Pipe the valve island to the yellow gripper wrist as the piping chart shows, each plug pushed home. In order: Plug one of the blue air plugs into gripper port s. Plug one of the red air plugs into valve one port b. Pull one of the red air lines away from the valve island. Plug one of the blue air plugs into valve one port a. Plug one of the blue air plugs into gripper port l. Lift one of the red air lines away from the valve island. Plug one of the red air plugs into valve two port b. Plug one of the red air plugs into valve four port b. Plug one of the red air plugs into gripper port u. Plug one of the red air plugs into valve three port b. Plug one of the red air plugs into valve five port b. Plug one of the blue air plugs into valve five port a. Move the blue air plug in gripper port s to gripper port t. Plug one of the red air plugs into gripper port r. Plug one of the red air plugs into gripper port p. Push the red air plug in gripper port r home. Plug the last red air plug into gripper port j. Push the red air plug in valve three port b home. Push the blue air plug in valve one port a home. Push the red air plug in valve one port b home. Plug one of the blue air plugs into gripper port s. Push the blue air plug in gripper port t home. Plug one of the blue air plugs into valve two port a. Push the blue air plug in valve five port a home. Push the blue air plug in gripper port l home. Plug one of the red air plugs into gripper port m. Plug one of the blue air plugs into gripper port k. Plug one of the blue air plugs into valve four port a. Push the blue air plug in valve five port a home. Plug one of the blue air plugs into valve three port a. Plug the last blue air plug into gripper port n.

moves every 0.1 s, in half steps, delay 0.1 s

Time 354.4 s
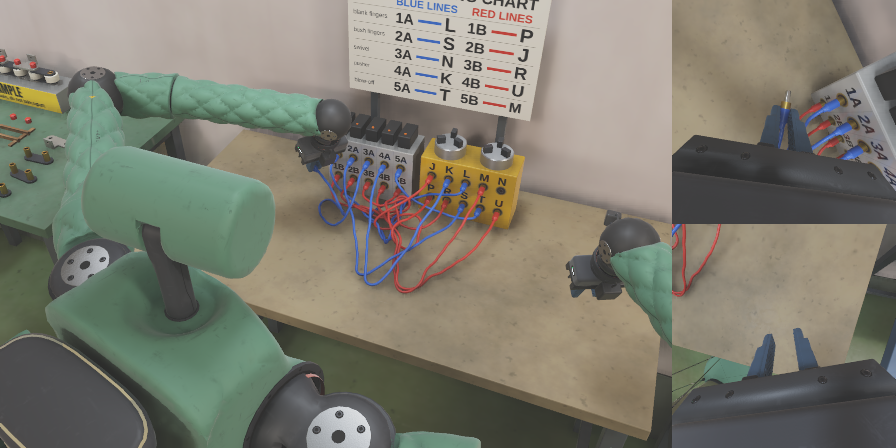C540 R604727465499591542600500503027e621680316 L482737581479587545591500541013e371671565

L625496446500532500500e620494516
L623496447502532499500e618496511
L624498448499532498500e620500506
L624498448499532498500e615500501
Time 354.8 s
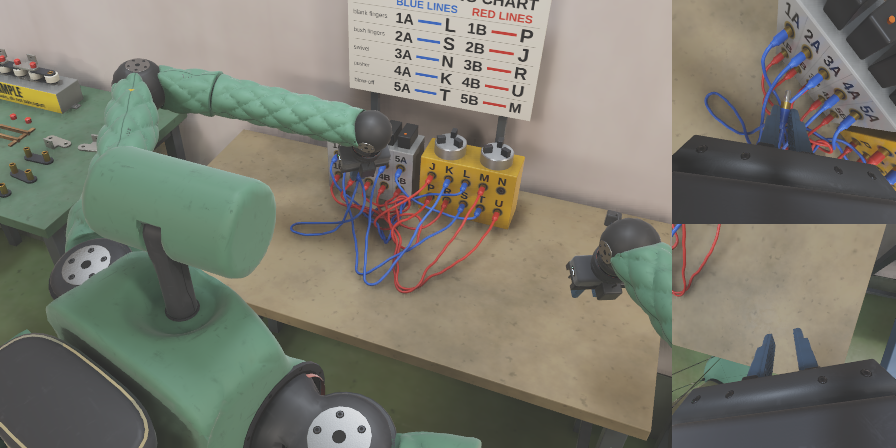C540 R605727464498591542600500503027e621680316 L512737569491587549599501516013e394669567

L623496447499532498500e615502497
L621496447501532497500e613502491
L623494447499534498500e613504487
L623492447499534498500e613504482
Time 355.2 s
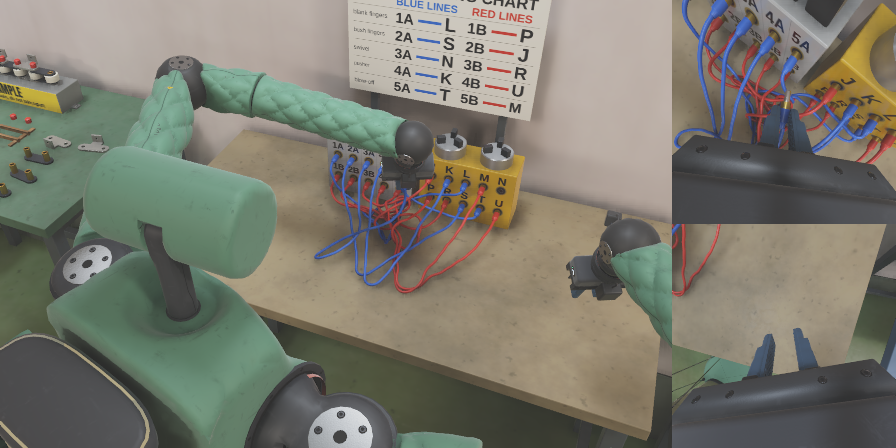C540 R604727465499591542600500503027e621680316 L536737560502587549600500496013e417668566

L621490447499532498500e613508478
L625490446501532497500e615508472
L619492448501532497500e605508470
L612492456501530497500e600512468
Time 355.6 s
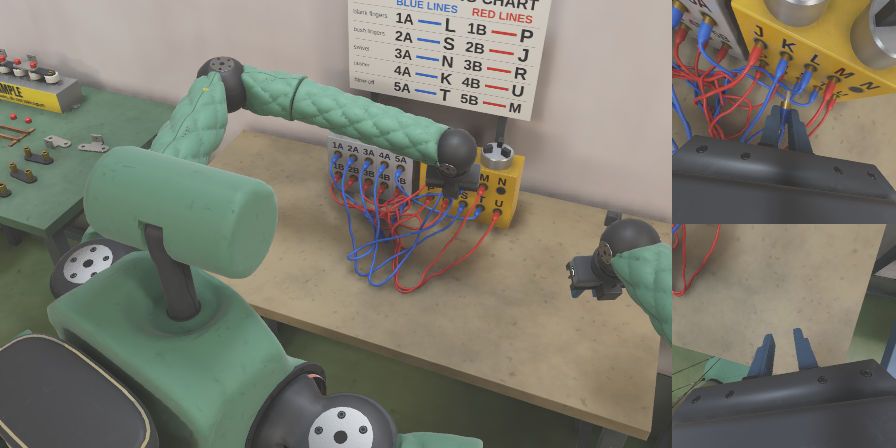C540 R605727465498591542600500503027e621680316 L565736547514587547595501470013e438668561

L587502483499522498500e577518475
L564516510499514498500
L538524533
L523524540
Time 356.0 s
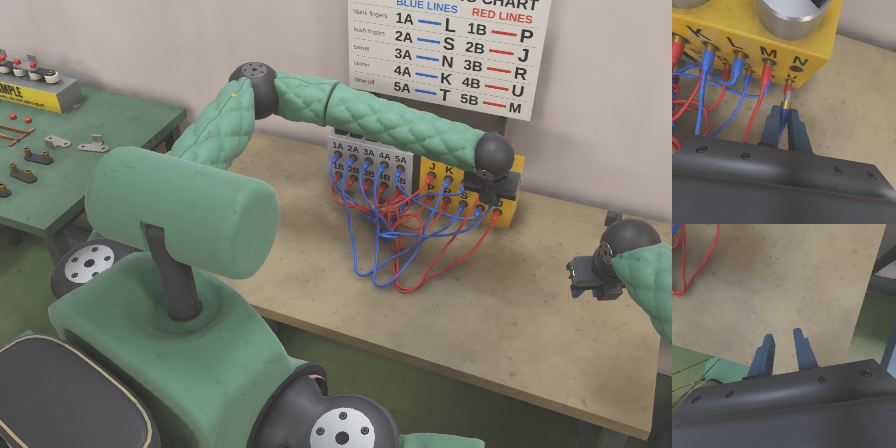C540 R605727465498590543600500503027e622680316 L580738547520587545592500460013e449671557

L508514527
L501504511
hold
hold
